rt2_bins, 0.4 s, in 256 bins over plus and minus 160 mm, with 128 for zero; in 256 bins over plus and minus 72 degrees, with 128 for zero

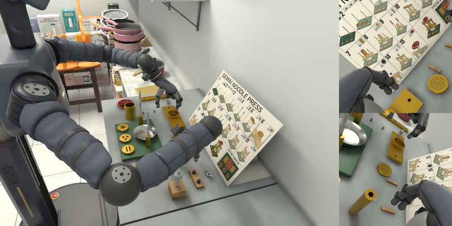R 557 -267 92, 0 0 -100, 29 96 0, 62, tips 15 8 125, 24 85 126, 6 85 126, -10 40 66, -21 39 60. L 547 15 118, -4 -10 -99, -91 41 -1, 73, tips 15 -3 124, 24 -91 125, 7 -91 125, -10 -40 66, -21 -39 60. Base. Camera 224 -850 726, 29 76 -57, 94 -34 4

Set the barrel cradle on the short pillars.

0 128 128 128 128 128 128 89 128 128 128 128 128 128 128 128 128 128 128 128 128 128 128 164 164 99 136 126 128 61 128 128 128 128 128 128 128 128 128 128 128 128 128 128 128 128 128 128
